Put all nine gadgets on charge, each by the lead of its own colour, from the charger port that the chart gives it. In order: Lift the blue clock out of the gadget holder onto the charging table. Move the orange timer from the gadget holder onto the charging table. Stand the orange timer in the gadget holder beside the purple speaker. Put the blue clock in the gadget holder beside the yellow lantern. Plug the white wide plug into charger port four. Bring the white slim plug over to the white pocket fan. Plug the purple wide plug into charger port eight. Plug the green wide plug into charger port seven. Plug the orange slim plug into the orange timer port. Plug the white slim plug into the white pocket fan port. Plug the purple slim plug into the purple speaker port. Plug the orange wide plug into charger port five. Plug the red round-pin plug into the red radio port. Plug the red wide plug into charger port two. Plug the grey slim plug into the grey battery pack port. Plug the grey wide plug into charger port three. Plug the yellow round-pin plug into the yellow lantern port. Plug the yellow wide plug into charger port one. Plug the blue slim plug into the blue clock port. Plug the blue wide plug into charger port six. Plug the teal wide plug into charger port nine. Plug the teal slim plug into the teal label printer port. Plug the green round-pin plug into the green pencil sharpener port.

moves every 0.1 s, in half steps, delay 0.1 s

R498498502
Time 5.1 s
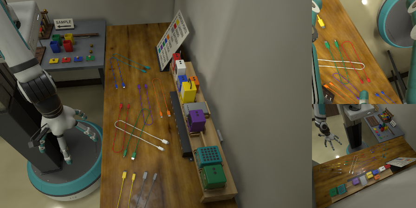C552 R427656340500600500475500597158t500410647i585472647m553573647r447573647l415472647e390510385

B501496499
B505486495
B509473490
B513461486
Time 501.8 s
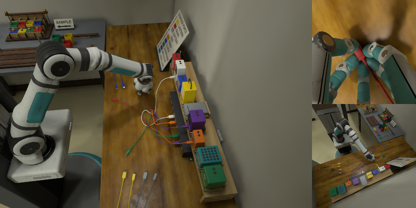C552 R483721458489590543522544413018t500473646i513495648m508509645r492509645l485495647e419608383

Ri512497499m509514502r491514502
Rt500503500i504499500m507512503r493511503l497499500
R498500498t500499500i504499500m508514503r492514503l497499500
R498496498t500499500i502499500m508514504r492513504
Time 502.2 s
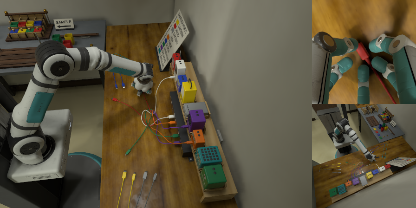C552 R482720458489590543522544413029t500474647i524492647m513516644r487516644l476492647e419608383

R498480496t500495500i505498500m510517503r490516503l495499500
R498464496t500498500i502499500m507513504r493513504l498500500
R498448498t500496500i504499500m505508501r496507501l496499500
R498446498t500495500i505498500m500499500r500499500l496498500
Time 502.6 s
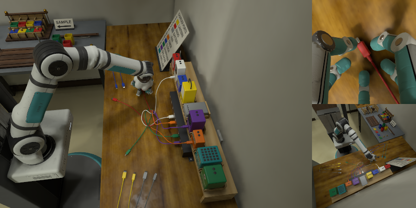C552 R482713458489590543522544413056t500470647i528491647m522533648r478532648l472491647e417605381

R500464498t500496500m498496499r502496499
Ri503499500m498495499r502496499l497499500
hold
R498498500
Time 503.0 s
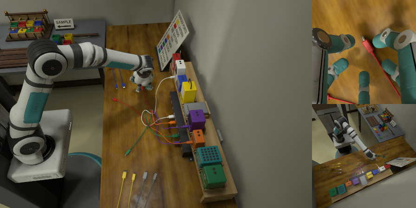C552 R483709458489590543522544413054t500466647i532489647m521529647r479529647l468489647e415604380

R498496500498500500500m499499500
R498494500492498500500
R498492500482496498500
R498490502470494495500
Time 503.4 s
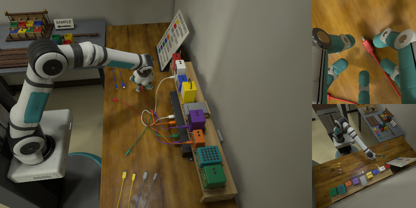C552 R482708458489592538523540411052t500466647i532489647m520528647r480528647l468489647e415605381

R496490506460496493500
R496490506454498489500
R498488504454500485500
R498488502464502485500
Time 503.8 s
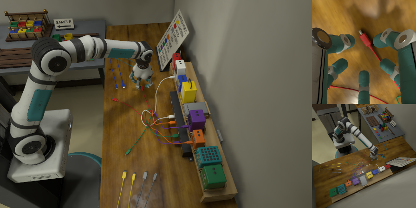C552 R482707459494599509527510404052t500466647i532489647m520527647r480528647l467489647e415609390

R498492502476502487500
R498494500488502492500
hold
hold
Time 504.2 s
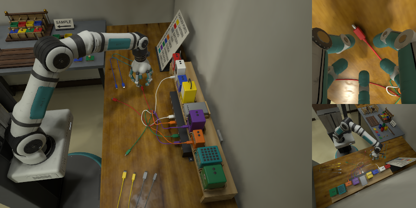C552 R482706459502600494525493403052t500466647i532489647m520527647r480528647l467489647e414610393

hold
R498524496508500502500i499500500l501500500
R500546496514500504500t500505499i493502498m496494498r504494498l507502498
R500548494512500504500t500502500i498501500m499499500r501499500l502501500
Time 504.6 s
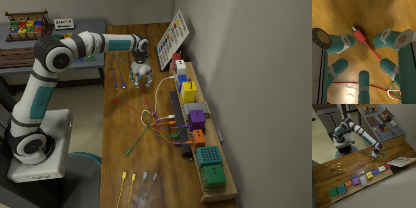C552 R482711458500600499525499403050t500467646i531490647m519526646r480527646l469490646e415610392

R498538496t500503499i496502499m498497499r502497499l504501499
R498528498t500499501i502500501m501501501r499501501l498500501
R498522498t500499500
R500514498
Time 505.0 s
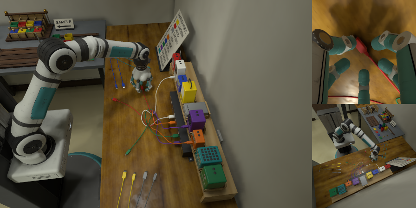C552 R482718458499600501525501403047t500469647i530491647m518525646r481526646l470491646e417612393

R500510498
R498508498
R498506498
R498506498
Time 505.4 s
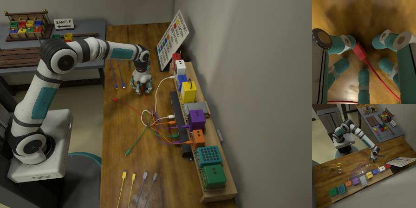C552 R482721458500600501525501403048t500468646i530491647m519525647r481526647l470491647e417612393

R500508498t500500501
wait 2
R498506496t500498501
hold
Ri497500500m499498500r501499500l502500500
Ri494501500m497496500r503496500l505501500
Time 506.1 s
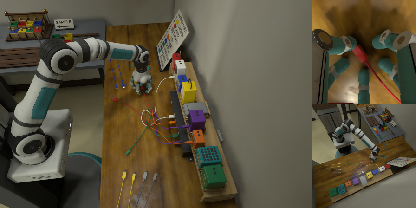C552 R482721459500600502525502403047t500469646i530490647m518525647r481526647l470491647e418612393

Ri494502500m497496500
R498506496500500500500i494502500m497496500r503496500l505502500
Ri494502500m497496500r503496500l505502500
Ri494502500m497496500r503496500l505502500
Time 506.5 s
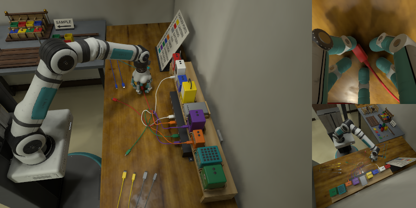C552 R482721459500600503526503403040t500469646i523492647m515521647r484521647l476492647e418612393

Ri494502500m497496500r503496500l506502500
Ri494502500m497496500r503496500l506502500
Ri494502500m497496500r503496500l506502500
R498506496500500500500i494502500m497496500r503496500l506502500
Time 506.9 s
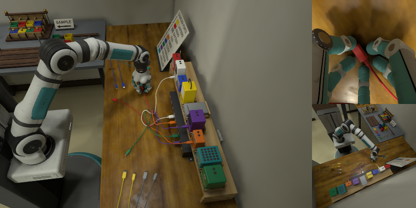C552 R482721459500600503526503403033t500469646i517494647m512517647r487517647l481494647e418612393

Ri496501499m497496500r503496500l506502499
R498508496500502502500m497496500r503496500
Rt500500501i498501498m499499499r501499499
R498506496500500500500t500501500i496501498m499499499r501499499l502501499
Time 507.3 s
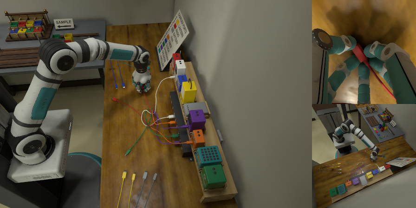C552 R483721459499600504525504403025t500469646i513496647m509512647r491513647l487496647e418612393

Rm499499499l503501499
R498506496i496501499
hold
Rt500501500i495501498m499499499r501498499l503500498
R498508494506500502500m499498499l504500498
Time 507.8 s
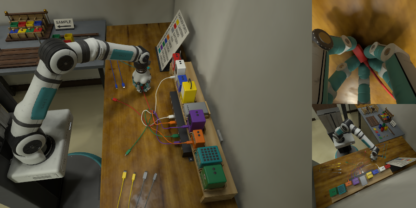C552 R482721459499600504525505403024t500470646i512496647m508512646r491513646l487497647e417612393

R500508492514500504500t500502500
R500506490518500506500
R498506492520500507500i495502498l504501498
R498506492522500507500r502499500
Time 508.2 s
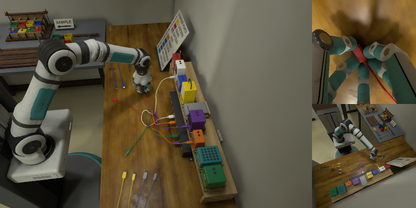C552 R483721458496598517525518405022t500470646i512496647m508510645r491511645l487496647e418610389

R498506492522500507500m499499500
R498508492520500507500l505501498
R498506494518500504500t500501500
R498506496i494503497
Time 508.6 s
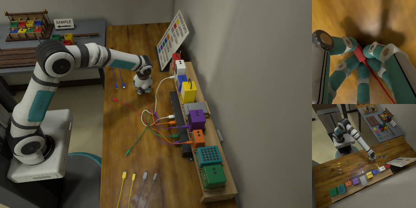C552 R483721457492595532524533409019t500471646i512495647m508508644r492509644l487495647e419608385

R498506498504500502500
Rt500501499r501501500
Rm498500500l506502497
Rt500502499i492504496m497499499r503499499l508503496
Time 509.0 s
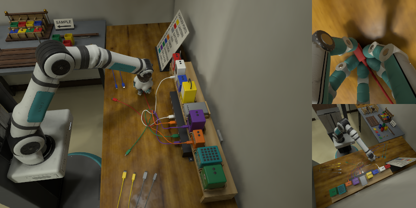C552 R483721457491594533524534409018t500472645i512495647m508508644r492509644l487495647e419608384

R496506500504500500500t500503499i491504495m497498498r504498499l509504495
R496506498506500502500m497497498l510504495
R498506498506500502500i491504495
R498506498506500502500r503498499
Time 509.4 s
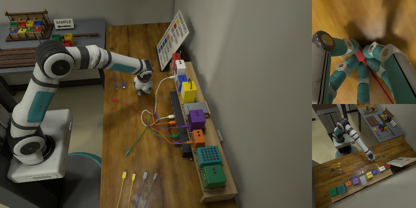C552 R483721457491593536524537410015t500475644i511495647m507507644r492508644l487495647e419608384

hold
Ri490505495
hold
hold
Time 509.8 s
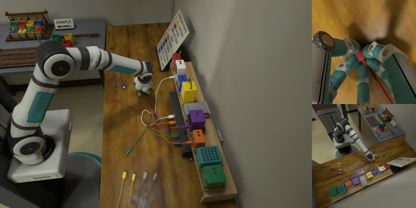C552 R483721457490592537524539411015t500475644i511495647m507507644r493508644l487495647e419608383

R496500500i493504495m498499499r502500499l507503495
R496496500t500499501i501501498m502505501r498505501l499500498
Rt500498502i511498499m507512502r493511502l490497499
R498496498i514497499m508514502r492513502l488496500
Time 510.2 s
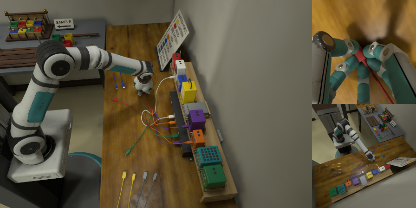C552 R483721457490592537524539411020t500474645i514495646m509510644r491511644l485495646e419608383

Ri513496500m508514503r492513503l489496501
R498498496t500501501i506498501m507511503r493511503l495498501
R498496496t500499500i504499500m507512503r493511503l496499500
R498492498t500498500i502499500m507511503r493511503
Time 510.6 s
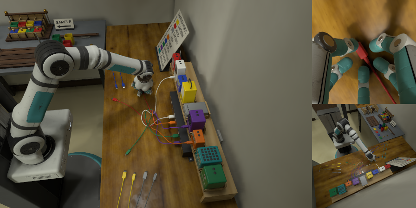C552 R483720457490592537524539411035t500474647i525492647m515520645r485520645l475492647e419607383

R500478498t500494500i505498500m509513503r492513503l495498500
R498466498t500498500i502499500m506509502r495509502l498499500
R498464500488500498500t500496500i505499500m502503500r498503500l496499500
R498470504476500493500t500497500i504499500m499498499r501498499l496499500
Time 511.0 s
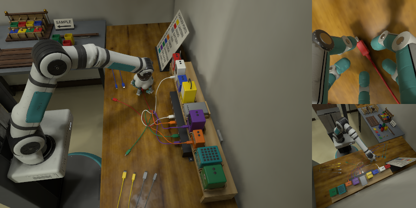C552 R483714457491594534524535410055t500469647i529491646m522531648r478531647l471491646e417606382

R496476506470500491500m498497499r502497499
R496478504470500491500t500498500
R498478504470500493500m499498500r501498500
R498476506470500493500
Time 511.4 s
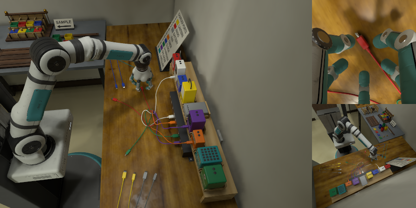C552 R483710458496599513525513404053t500466647i532490646m520528647r480528647l468490646e415607387

R498476506470500491500
R498480504472500491500
R498486502482500496500
hold
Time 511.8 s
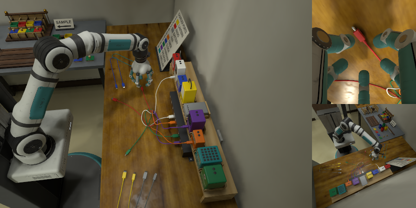C552 R483706459501600494525494404052t500466647i532490646m520528647r480527647l468490646e414610393

hold
hold
R496522496508500500500t500502500i499500500m499498500r501498500l501500500
R496546496516500502500t500505500i496501500m497496500r503496500l505501500
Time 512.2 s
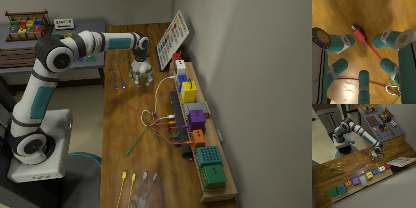C552 R482708458501600496526495403051t500466646i532490646m520527647r480527647l468490646e415610392

R496548496512500502500m497496500r503496500
R498538498t500505500i496501500m497496500r503496500l505502500
R498530500t500504499i495502498m496495498r504495498l505502498
R498522498t500511495i484505493m490486492r510486492l515505493
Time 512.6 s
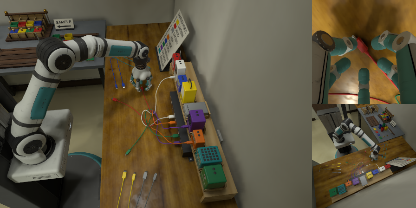C552 R482717458500600501526500403039t500472646i527491646m516522646r484522646l474491646e416611393

R498514498t500500501i499500500m499500500r500500501l500500501
R498510498i503499502m502504502r497504502l497499502
R498508498t500495503m505507504
R498508498l497499501
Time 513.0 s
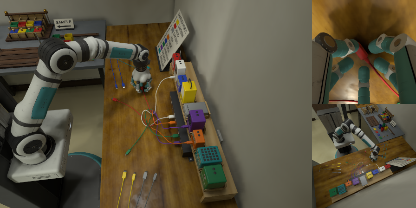C552 R482720458500600501526501403036t500475646i525492646m515521646r485521646l475492646e417612393

R498510498t500497501
R498512496
R498512496t500495501
Rt500495502
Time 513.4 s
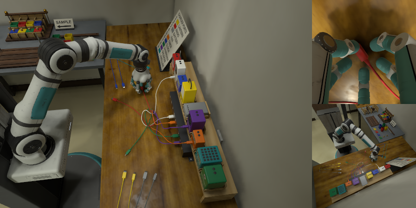C552 R482720459500600502526502403038t500475645i526491646m516522647r484523646l474492646e417612393

Rt500494502
Rt500494503
Rt500493504
R498500496t500493504
R498490496t500493504
R498482498
R496474498500500500500t500499500
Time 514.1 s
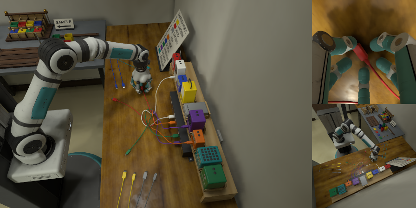C552 R482719459500600501526501403042t500468648i526491646m516522647r484523646l474492646e417612393

R496482498t500503498
R498492498t500504498
hold
Rt500502499
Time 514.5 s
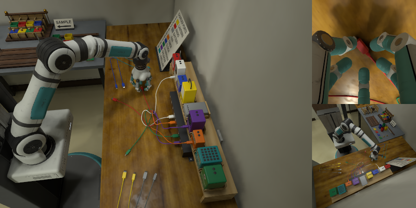C552 R482717459500600501525501403040t500471647i526491646m516522647r484523646l474492646e416611392

R498500498t500501500
R500506500t500501500
R500512502
R500512502
R498510500
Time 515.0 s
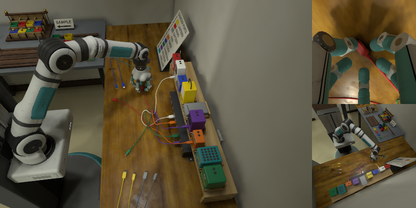C552 R482719459500600501526501403039t500472647i526491646m516522647r484523646l474492646e417612393

R498508498
R498508498
R500508498
R498508496
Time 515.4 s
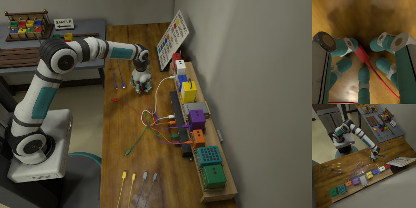C552 R482721459500600501526501403039t500473646i526491646m516522647r484523646l474492646e417612394

hold
hold
Rt500498501i499500500m499499500r501499500l501500500
Ri496501500m497496500r503496500l504501500
R500506496500500500500
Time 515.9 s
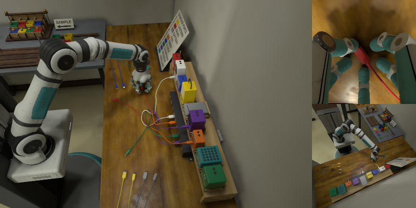C552 R482721459500600502525502403038t500473646i526492646m516522647r484522646l475492646e417612394

Ri496501500m497496500r503496500l504502500
Ri496502500m497496500r503496500l504502500
R498506496i496502500m497496500r503496500l504502500
Ri496502500m497496500r503496500l505501500
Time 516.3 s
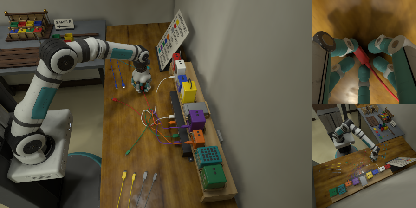C552 R482721459500600503526503403030t500473646i521493646m512517647r487517647l479494647e417612394

R498506496500500502500i496501500m497496500r503496500l505501500
Ri496501500m497495500r503496500l505501500
Ri495501500r503496500l505502500
R498506496i495501500m499499500
